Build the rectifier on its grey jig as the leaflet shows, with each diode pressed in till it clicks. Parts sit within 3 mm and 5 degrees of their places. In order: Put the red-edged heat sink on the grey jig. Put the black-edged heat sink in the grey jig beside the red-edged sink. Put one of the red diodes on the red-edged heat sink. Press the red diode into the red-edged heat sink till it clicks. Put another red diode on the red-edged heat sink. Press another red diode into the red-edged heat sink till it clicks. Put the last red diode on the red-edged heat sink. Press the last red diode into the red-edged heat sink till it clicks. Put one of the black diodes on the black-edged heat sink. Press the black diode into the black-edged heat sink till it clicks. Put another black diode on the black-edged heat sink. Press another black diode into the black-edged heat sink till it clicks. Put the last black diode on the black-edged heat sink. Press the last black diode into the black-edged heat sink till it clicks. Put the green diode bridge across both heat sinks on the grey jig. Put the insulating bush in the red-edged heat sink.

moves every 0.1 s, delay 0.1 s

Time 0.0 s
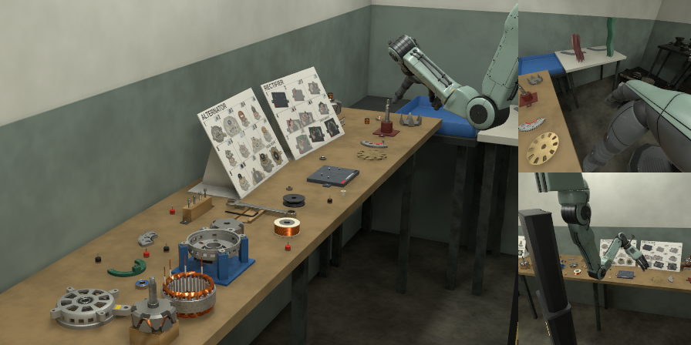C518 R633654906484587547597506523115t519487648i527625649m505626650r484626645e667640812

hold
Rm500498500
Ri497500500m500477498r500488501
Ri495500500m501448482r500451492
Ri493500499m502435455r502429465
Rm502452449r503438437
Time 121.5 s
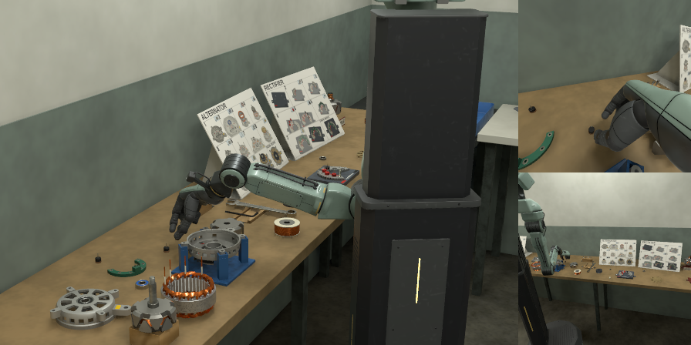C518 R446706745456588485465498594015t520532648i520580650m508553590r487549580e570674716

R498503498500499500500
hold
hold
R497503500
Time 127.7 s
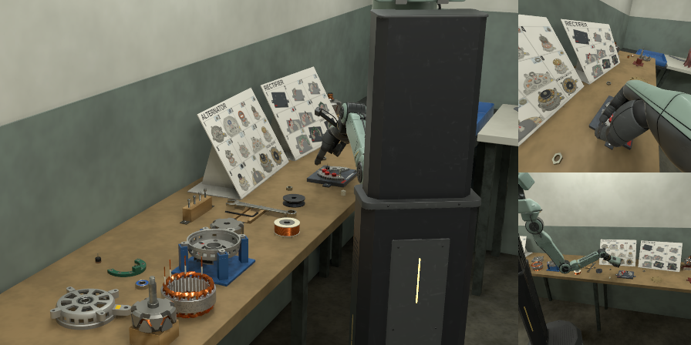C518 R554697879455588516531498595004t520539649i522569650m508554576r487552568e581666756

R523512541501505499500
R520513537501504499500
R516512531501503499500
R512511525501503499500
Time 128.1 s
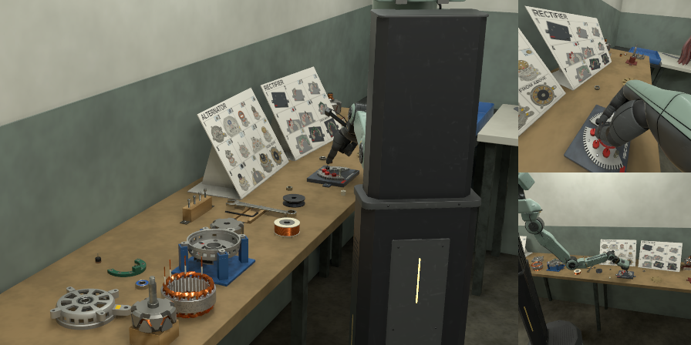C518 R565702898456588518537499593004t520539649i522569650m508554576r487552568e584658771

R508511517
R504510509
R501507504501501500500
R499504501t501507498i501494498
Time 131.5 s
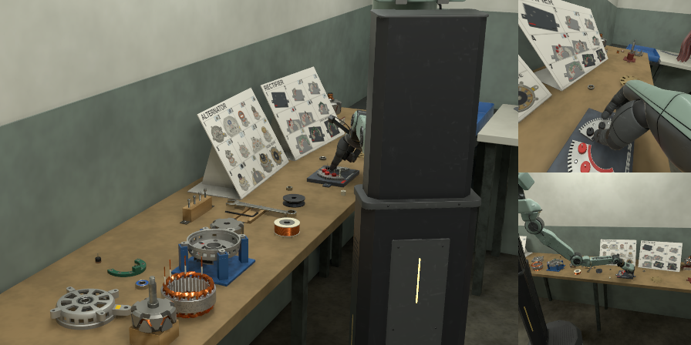C518 R569710906457588519539499592013t520533649i520580649m508552586r487549578e585650781

Ri500500501r500500501
Ri500496501m500500502
hold
Rt499501499
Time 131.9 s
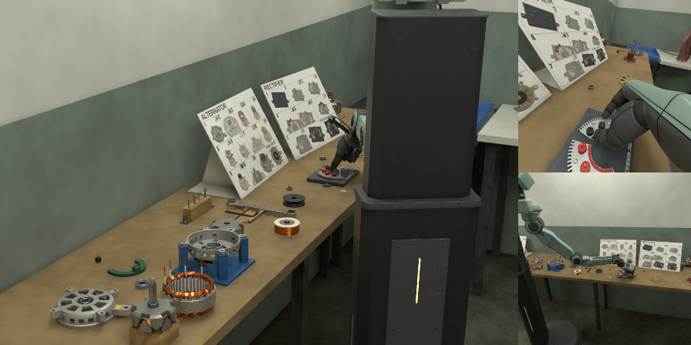C518 R569711906457588519539499592013t520534649i520580651m508552589r487549579e585650781

Ri500498499
hold
R499500500i500498499
hold
R500500500t501501500i501496499
Rt501503500i501495499m500500497r500500497
R500499500t501502500m500499496
R500496499499501500500t500503500i500495499r500500496
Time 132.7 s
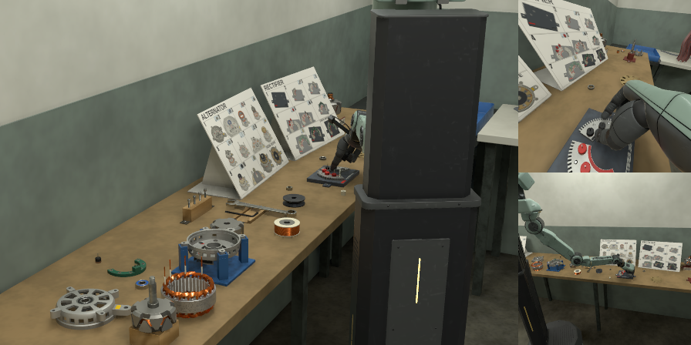C518 R569711907457588519539499592011t519535648i521578650m508552589r487549579e585650781

R500493498497501501500m500500496r500500497
R500494499496501502500t500503499i500495499m500500496r500500497
R500496501497500501500t501504499i501496499m500500496r500500497
R500499501497500501500t500499501i500502501m499501506r500500505
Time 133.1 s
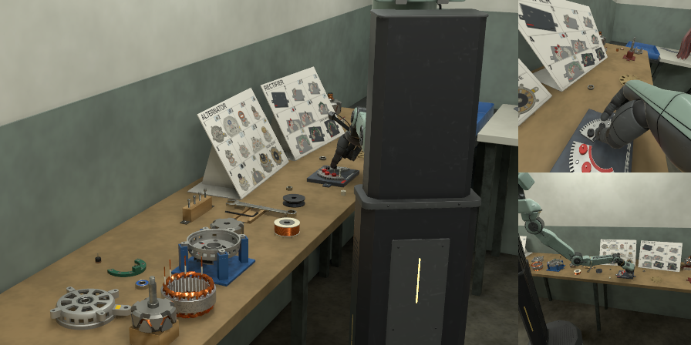C518 R569709906455588517541503591006t519538648i521574649m508552584r487549574e585649782

R501500500497501501500t500501501i500500501
R501500500498501501500r500500506
R500500501499500501500t500504500i500497500
Rt500505500i500496500
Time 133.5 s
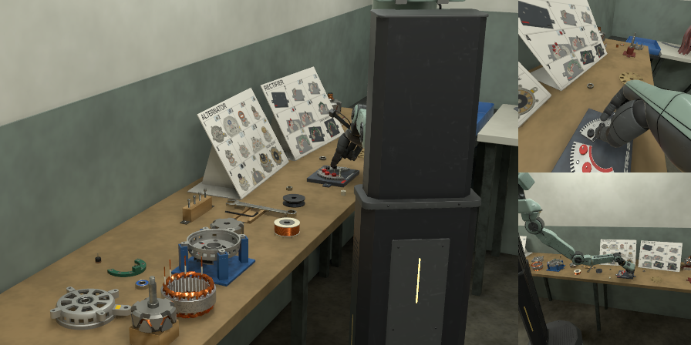C518 R569708906455588514541507591005t520539649i521574650m508552589r487549579e585648784

R500501500499500500500i500496500
Rt499504500i500496500
Rt500504500i501496500
Rt500504500i501496500
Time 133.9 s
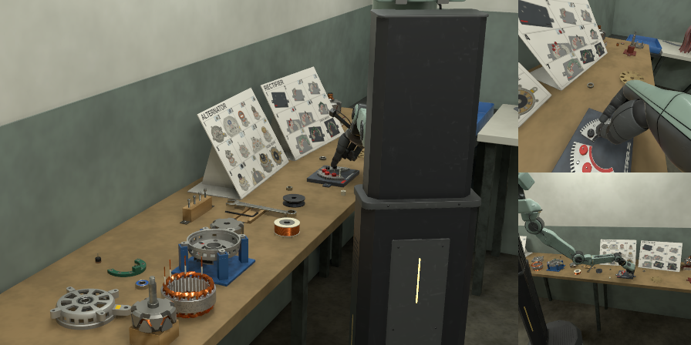C518 R569709907454588512541509591000t520544649i522569650m508553589r487549580e585647785

Rt500499500i500499500
R500500500t500493500i499506500
Rt500488500i498512500
R500499500t500487500i498517499
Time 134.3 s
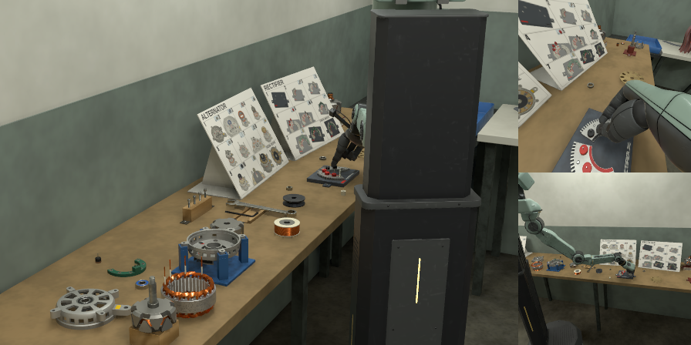C518 R569709906454588513541509591000t520545649i522567650m508553590r487549580e585647785

Rt500492500i499510500
Ri499504500
hold
Ri500498500
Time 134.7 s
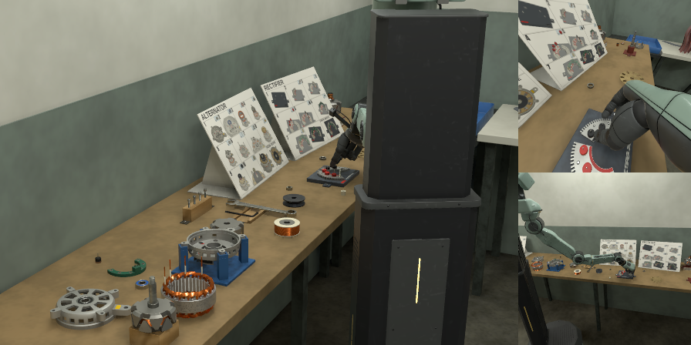C518 R569708906454588513541509591015t519533649i520581650m508553590r487549580e585647785

Ri500499500
Rt500502500
Ri500499500
Rt500506499i500495499m500500499r500500499
Rt500501500i500498500m501500500r500499500
Rt500504499i500496499r500500499
Rt500498500i500501500m500500501r500500501
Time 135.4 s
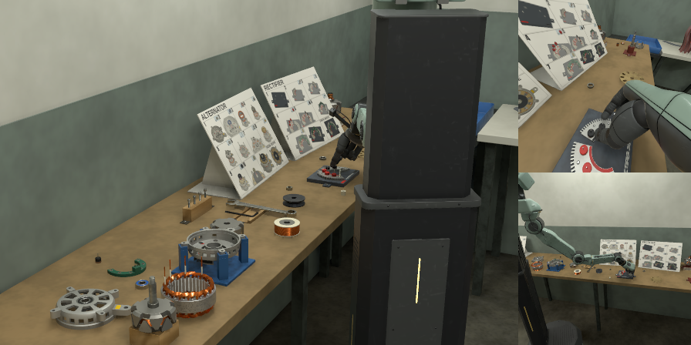C518 R569708906454588512541509591009t520537648i521577650m508553589r487548579e585647785

hold
Rt500498501
Rt500503501i500498501
R501500499t500504500
Rt500506500i500496501
Rt500506500i501494500
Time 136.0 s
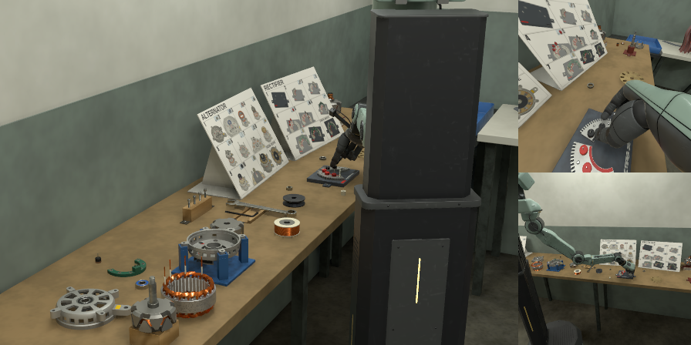C518 R569708906454588512541509591008t520537649i521577650m508553590r487548580e585647784

R500499500500501501500i501493500
Rt500505500i501493500
Rt500505500i501494500
Rt500505500i501493500
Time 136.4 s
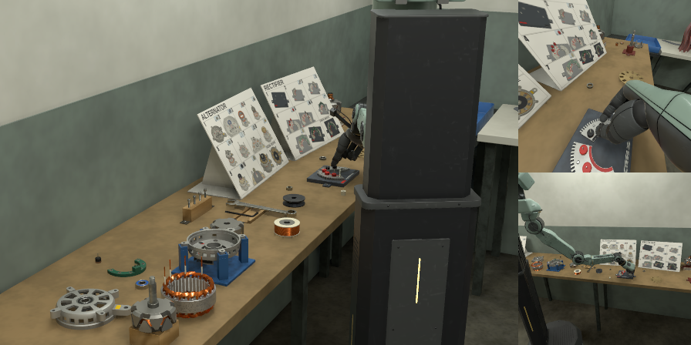C518 R569708906453587513542509590000t520543649i522571651m508553590r487548580e586647784

R500500500t500505500
R500501500t500503499i500495499r500500499
R500503500t500507497i501493497m500500497r500500497
R500506500t501510496i502489496m500499496r500500496
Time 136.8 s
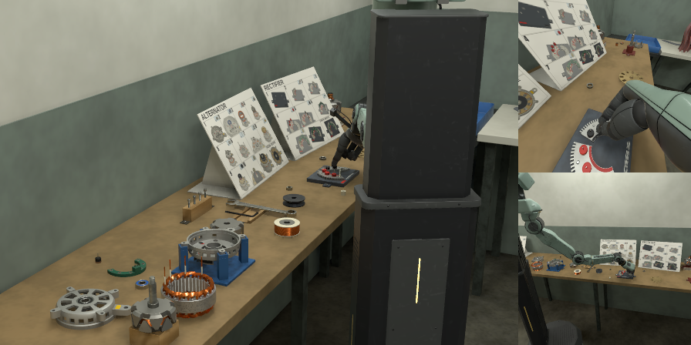C518 R569708906453587513542509590000t520547649i522565651m508553590r487548580e586647784

R500508499t501511496
R500510499m500500496r500500496
R499512499m500500496
R499513499m500500496r500500497
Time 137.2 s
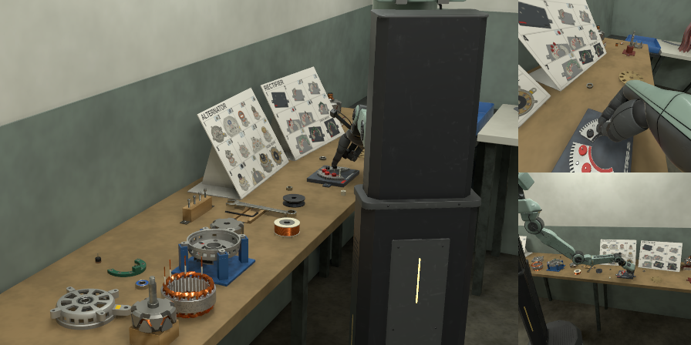C518 R570709907453587514542508591000t520547649i523563650m508552586r487548576e586647785

R499513499499500499500m500500496r500501497
R500513500
R498513499m500500496r500501497
R497512498
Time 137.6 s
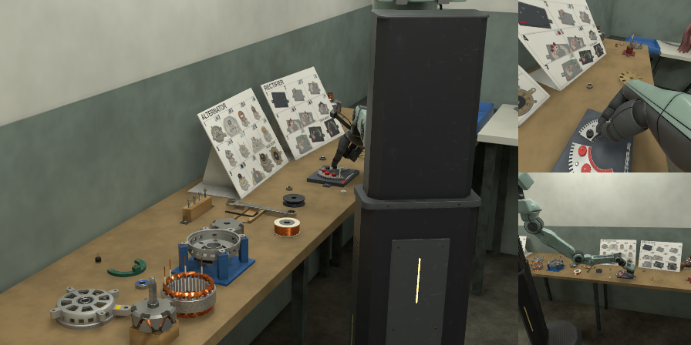C518 R570709907453587514542507591000t521546649i523562650m508552581r487549572e586646785

R498513497m500501497r500501497
R500513496
hold
R499513498m500501499r500501499
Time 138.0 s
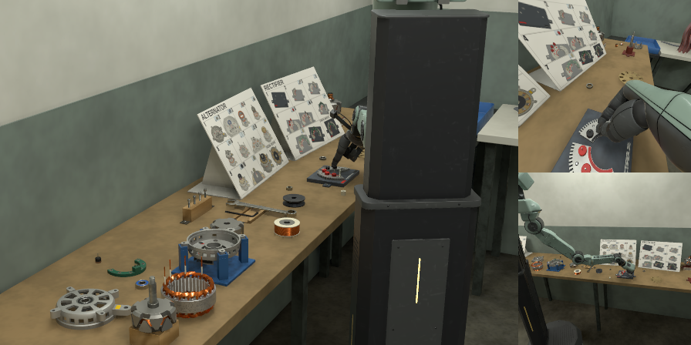C518 R570709907453587515542507591000t521546649i524562650m508553577r487550569e586647784

hold
hold
R499506499t500507498i500495498
R499500498t500502500i500499500
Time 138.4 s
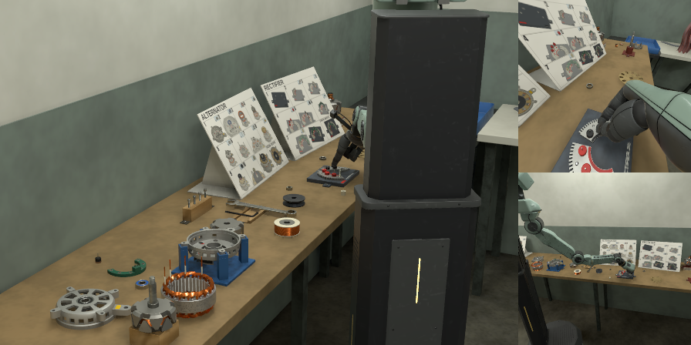C518 R570709907453587515542507591000t521546649i524562650m508554576r487551568e586647785

R499499499t500499500i500500499
Ri501500500
Rt500499500i500501500
Rt500498500
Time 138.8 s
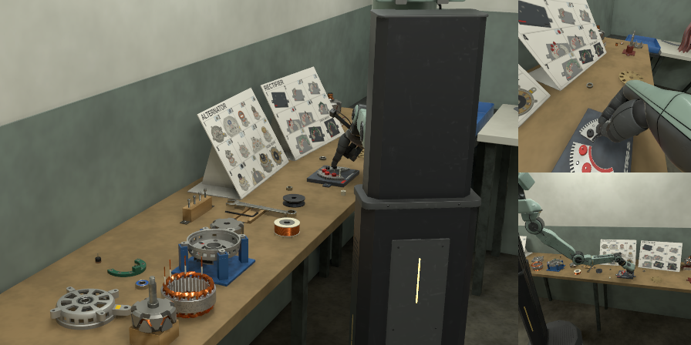C518 R569709906454588513542508590000t520545649i523564650m508554576r487551568e585648784

Rt500496500i499503499
R500500500t500493500i499509499m500499505r500498505
Rt500490500i498515499m500498509r500499506
Rt500490500i498515500m500499509r500499506
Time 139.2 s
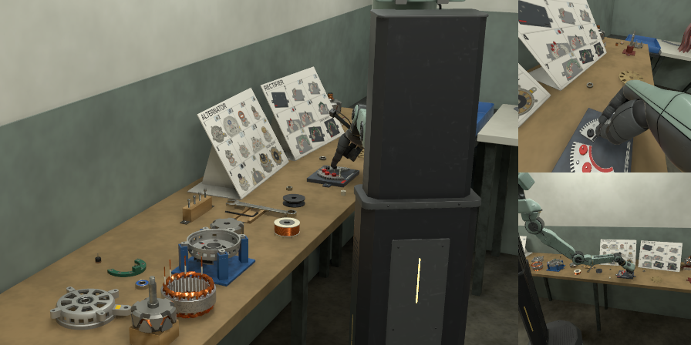C518 R569709906454588513542509590000t520542649i523567650m508554577r487551569e585647784

Rt500494500i498508501r500499507
R501499499m500500503
Ri499499500m500500503r500499504
R500500500r500500502
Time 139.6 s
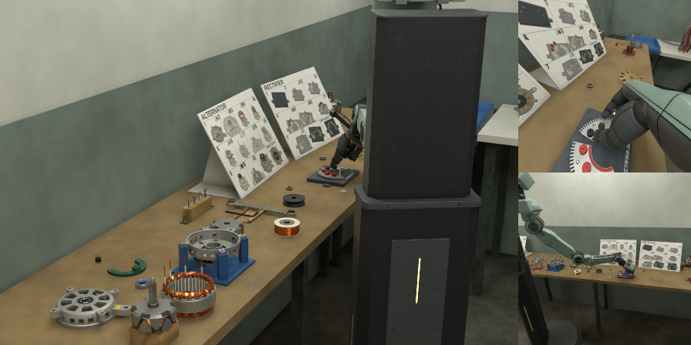C518 R569709906454588513542508590015t520533649i521581650m508552586r487549578e586648784

Rm500500503
Rr500500501
R500497500
R500493500
